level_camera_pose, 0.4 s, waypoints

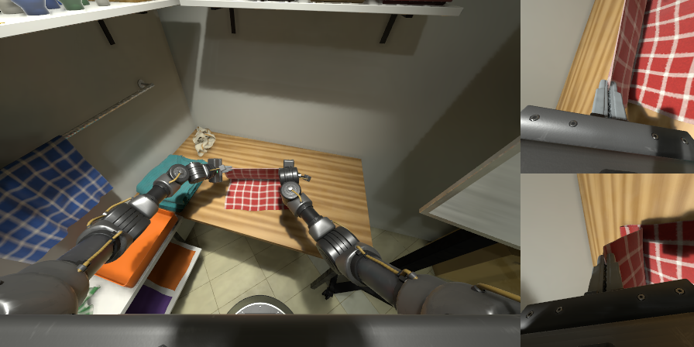R 143 655 606, 14 61 78, 0 79 -62, 2. L -160 656 608, 53 56 64, 0 76 -66, 2. Base. Head 0 49. Camera 807, 0 75 66, 100 0 0
R536664402514561578500579438002 L460664402553556564500576434002 B500500500 E500500

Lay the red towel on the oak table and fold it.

R535690370514584553500553415000 L459691371553574541500548412000
